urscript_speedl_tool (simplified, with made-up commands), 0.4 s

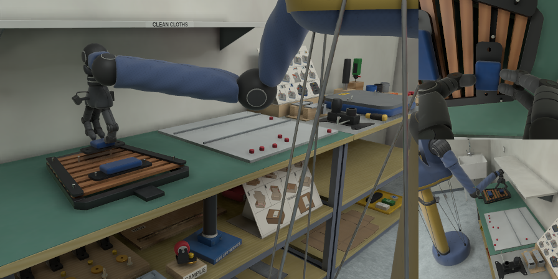R -341 354 1195, 0 100 1, -68 -1 73, 43, tips 0 -35 159, 15 31 160, -15 31 160. Base. Camera 1199, 0 28 96, 100 0 0

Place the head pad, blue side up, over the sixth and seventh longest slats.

speedl(in_tool([0.058, 0.015, 0.000, 0.01, 0.01, 0.02]), a=5)
rq_move(207)
set_thumb([0.000, 0.000, 0.000])
set_index([0.000, 0.000, 0.000])
set_middle([0.000, 0.000, 0.000])
set_base([0.000, 0.000, 0.000])
